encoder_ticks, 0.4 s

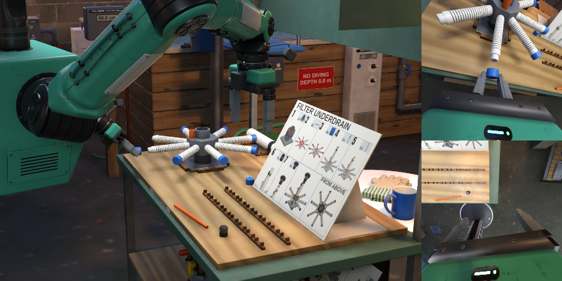R joints -17 128 25 118 -57 76 -142, 459 -350 355, 0 0 -100, 0 -100 0, 110. L joints 58 86 -87 128 -142 30 62, 502 361 92, 65 -27 -71, -18 -96 21, 26. Torso joints 696. Base. Camera -312 -1423 698, 51 82 -28, 85 -53 -1
1851,3500,2331,3395,1405,2917,436,110,2704,3027,1062,3500,429,2394,2752,26,696,0,0,2048

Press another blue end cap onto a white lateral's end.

1851,3500,2331,3395,1405,2917,436,110,2705,3023,1064,3497,428,2400,2757,0,696,0,0,2048
